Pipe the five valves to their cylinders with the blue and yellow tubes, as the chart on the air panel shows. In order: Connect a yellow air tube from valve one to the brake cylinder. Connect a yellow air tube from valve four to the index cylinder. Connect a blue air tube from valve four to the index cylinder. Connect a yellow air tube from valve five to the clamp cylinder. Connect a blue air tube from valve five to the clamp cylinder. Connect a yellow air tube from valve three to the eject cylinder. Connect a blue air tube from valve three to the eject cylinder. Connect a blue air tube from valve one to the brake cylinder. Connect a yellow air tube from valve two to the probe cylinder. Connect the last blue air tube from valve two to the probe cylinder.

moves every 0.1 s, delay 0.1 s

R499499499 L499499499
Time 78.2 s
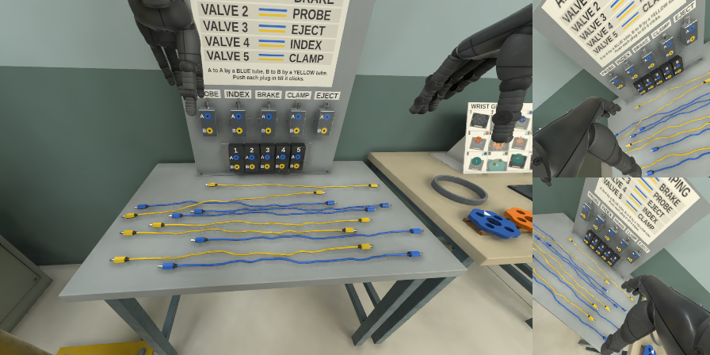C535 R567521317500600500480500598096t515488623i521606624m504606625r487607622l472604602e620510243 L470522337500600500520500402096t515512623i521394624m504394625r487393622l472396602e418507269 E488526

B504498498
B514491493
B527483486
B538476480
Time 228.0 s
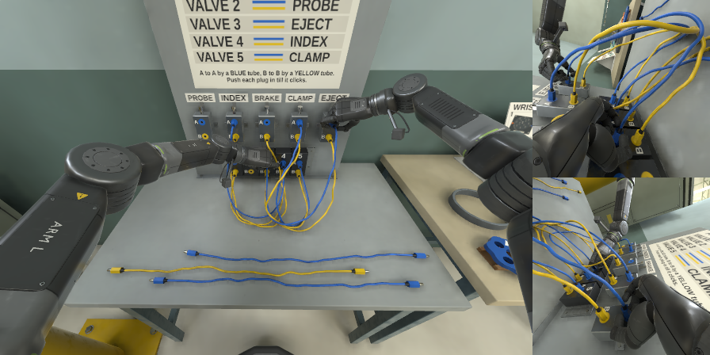C542 R555577396481580557402479497013t517528606i517567608m506543573r490540566l478539559e599551297 L501617394525578557403521514010t517471606i517435608m507457573r490459564l478461557e431555310 E500538

Rm500500502 Lt501499500i500501499r500500505
Li501503499
Lr500501502
Lt501496500i501506499r500500498
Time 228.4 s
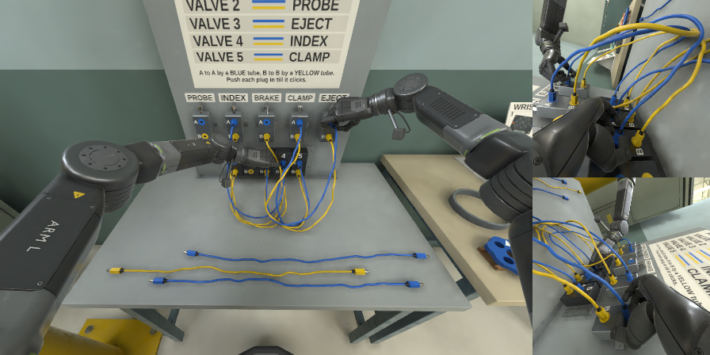C542 R555577396481580557402479498013t517528606i517567608m506543575r490540566l478539559e599551297 L501617394525579557403521515009t517470606i518435608m507457574r490460569l478460559e431555310 E500538

Rm499500500 Lr500500497
Lt500497500i500505500
Lt500498500i500505500
Li501505500
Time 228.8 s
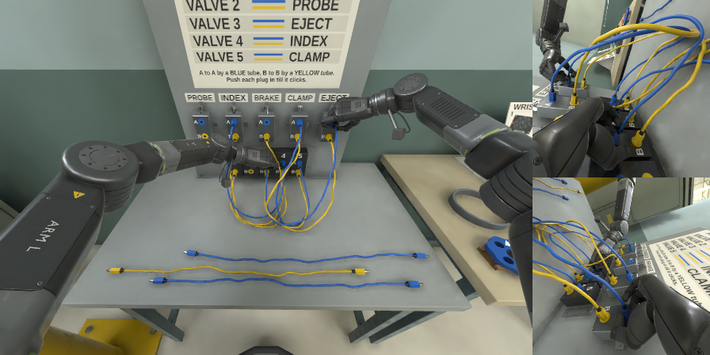C542 R555577396481580557402479498013t517528606i517567608m506543575r490540566l478539559e599551297 L501617394525578557403521515003t518466607i518441608m507457574r490460567l478460559e431555310 E500538

Lt500502500i500501500
Lt500498498i501503498r500500499
Rm501500500 Lt500494497i501506497m500500497r500500497l501500498
Lt500492496i501507496
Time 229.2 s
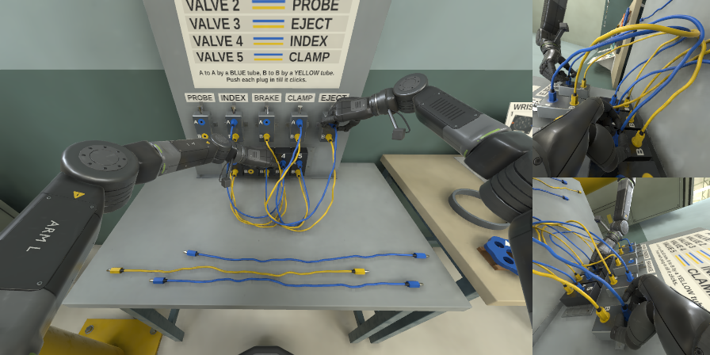C542 R555577396481580557402479497013t517528606i517567608m506543574r490540566l478539559e599551297 L501617394525579557403521515002t518467606i519443608m507457574r490460566l478460559e431555310 E500538

Lm500500497r500500497l501499497
Li501508496m500500497r500500497
Rm500501501 Lt501492496m500500497r500500497l500500498
Lm500500497r500500497l500500498
Lm500500497r500500497l500500498
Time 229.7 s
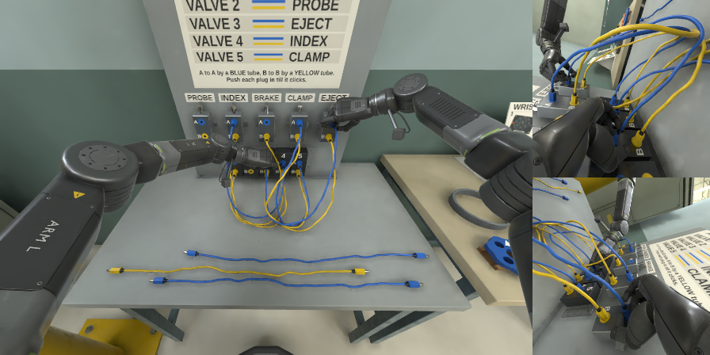C542 R555577396481580557402479498013t517528606i517567608m507544574r490540566l478539559e599551297 L501617394525579556403521515001t518467607i519444608m507456567r490460560l479460554e430555310 E500538

hold
R499498499 Lt500492496m500500498r500500498l500500498
R500494496m499500500 Lt500495497i501503497m500500501r500499500l501500500
R501489491 Lt500501499i500495499m499500505r500499503l501502503
R503483485 Lt499506500i499490500m499501507r500500504l500501506
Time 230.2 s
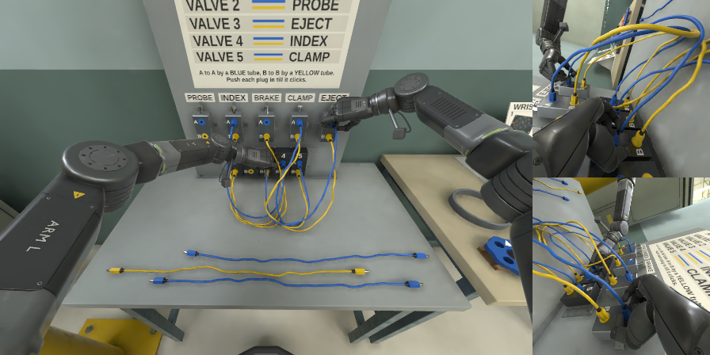C542 R556576395481580557402479497013t517528606i517567608m506544575r490540566l478539559e601550296 L501617394525579556403521515002t518466606i519443607m507457567r490459560l479460554e431555310 E500538

R504482479e518488487 L499497498t499507501i498490501m500500503
R503486470 L497492494i499494501m500500502r500500503
R503493463499501499500 L495486489t500502500m500499503r500500504l500500502
R502498460499506498500 L493480481t500500499r500500504
